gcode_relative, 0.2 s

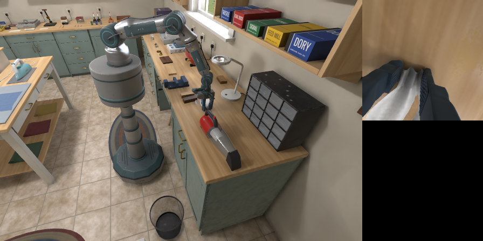R 563 -314 895, 1 0 -100, -100 1 -1, 36. Camera 107 -1287 1708, 21 72 -66, 96 -28 0

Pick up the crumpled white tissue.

G91 G1 X-3.4 Y-0.2 Z5.9 A0.1 B0.0 C-0.4 S26.1
